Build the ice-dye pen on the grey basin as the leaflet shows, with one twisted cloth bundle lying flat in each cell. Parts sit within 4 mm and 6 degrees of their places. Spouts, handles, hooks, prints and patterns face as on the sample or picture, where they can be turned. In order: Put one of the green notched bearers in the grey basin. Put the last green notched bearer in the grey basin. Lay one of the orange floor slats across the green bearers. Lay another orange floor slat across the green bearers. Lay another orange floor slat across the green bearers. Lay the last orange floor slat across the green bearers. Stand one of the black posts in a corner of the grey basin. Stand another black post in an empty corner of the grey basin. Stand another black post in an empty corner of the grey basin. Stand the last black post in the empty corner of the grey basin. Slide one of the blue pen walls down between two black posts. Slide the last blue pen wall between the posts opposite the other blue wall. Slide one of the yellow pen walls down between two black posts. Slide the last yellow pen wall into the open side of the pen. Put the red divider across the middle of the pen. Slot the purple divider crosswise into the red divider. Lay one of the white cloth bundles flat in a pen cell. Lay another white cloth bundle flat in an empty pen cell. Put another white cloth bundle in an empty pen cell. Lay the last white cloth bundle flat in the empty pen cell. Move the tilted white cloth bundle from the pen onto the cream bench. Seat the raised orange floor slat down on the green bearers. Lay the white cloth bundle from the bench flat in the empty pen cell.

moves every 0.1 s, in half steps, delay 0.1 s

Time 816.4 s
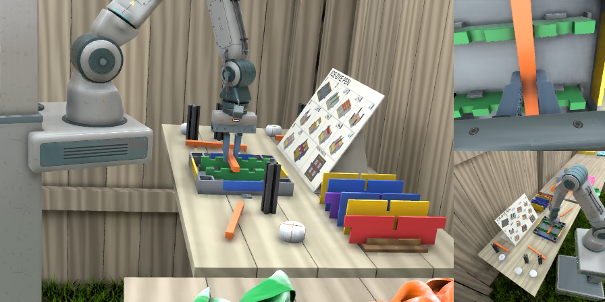C516 R513627647501600501401501484015e478490667

R500514500
R500512500
R500510500
R500506500
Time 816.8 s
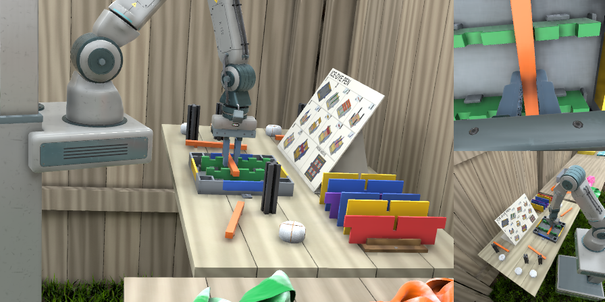C516 R513630647500600501401501484015e480492666

hold
hold
R500504500500500500513
hold
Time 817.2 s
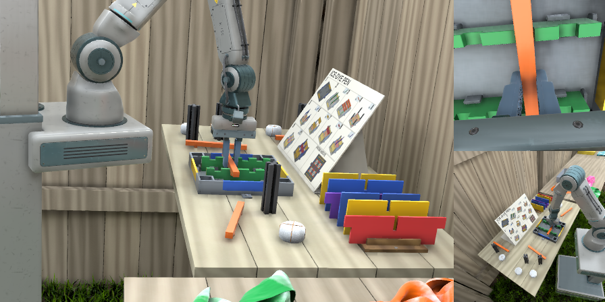C516 R513630647501600501401501484016e481492666

R500502500
hold
R498486504500496500500
R497466510502490500500
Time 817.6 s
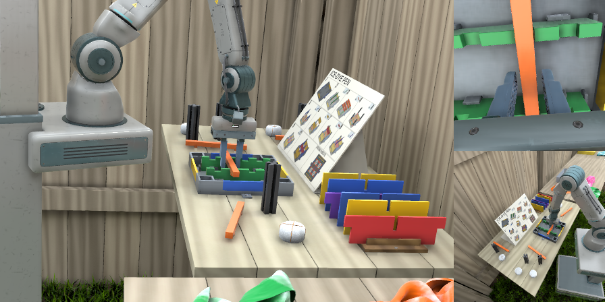C516 R513630647500600501401501484028e481492666

R490448533506476502512
R480442564510460503500
R472450592514448505500
R466464611515440507500
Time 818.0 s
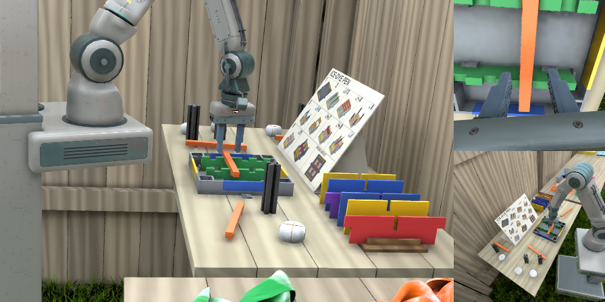C516 R511620655499600505406501465040e472487667

R464480615515436509500
R464492615515434511500
R464498613513434513500
R464504609511436515500
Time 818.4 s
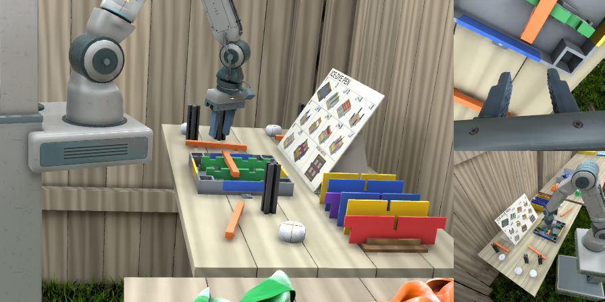C516 R503617678488599512430501428040e465483670

R464508611509436515500
R462514611509436517500
R462520609507436518500
R463530605505440516500
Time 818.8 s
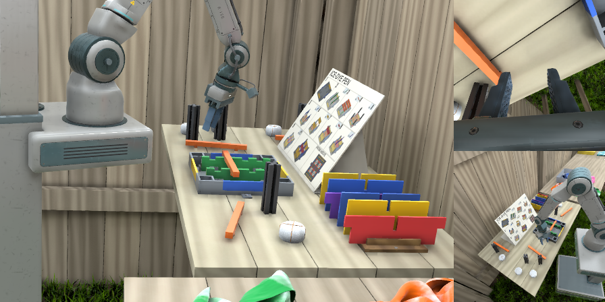C516 R496619700472596509468500405040e467487679

R470536588503450512500
R478540564503466510500e520544557
R488532535500480506500e515534539
R495518514e507518518
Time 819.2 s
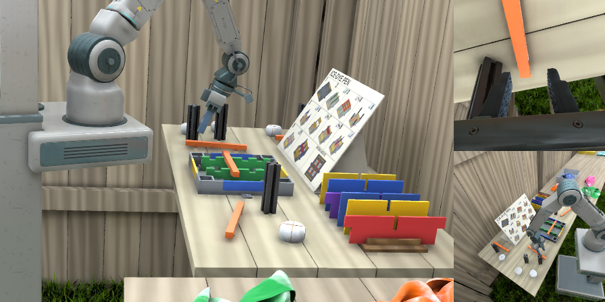C516 R490626716463593500499500400040e472496691

Re502504502
hold
hold
R526504500
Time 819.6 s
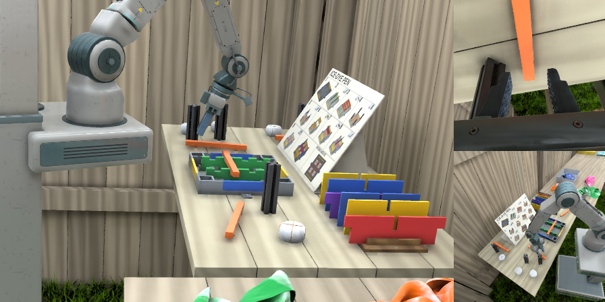C516 R490627717463593499501500400040e473498693

R550508500
R568520501
R564532501
R542544501
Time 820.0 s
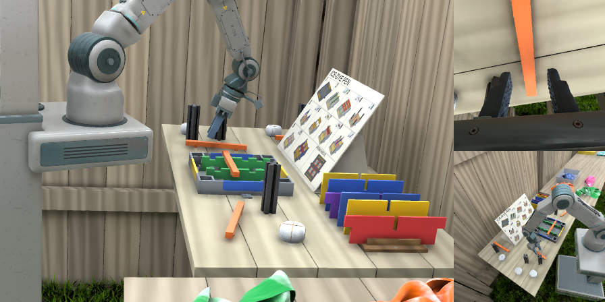C516 R500630718463593499501500400040e477502694

R518546501
R502532500502502500500
hold
hold
